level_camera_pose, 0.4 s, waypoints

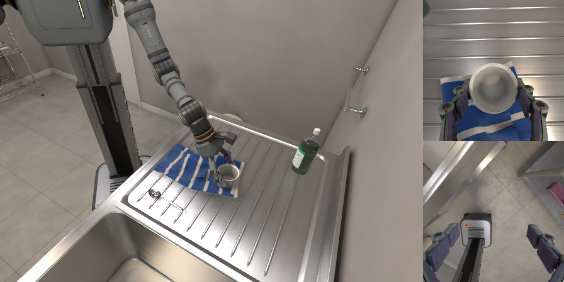R -540 400 278, 0 100 0, -96 0 -28, 106. L 80 562 471, 50 82 -28, -48 0 -88, 68. Camera 601, 3 67 75, 100 -5 0
R365600320500600500404500472106 L520641368550582472452500412068

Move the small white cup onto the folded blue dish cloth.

R365600319500600500404500472106 L521641367550582471449500414065
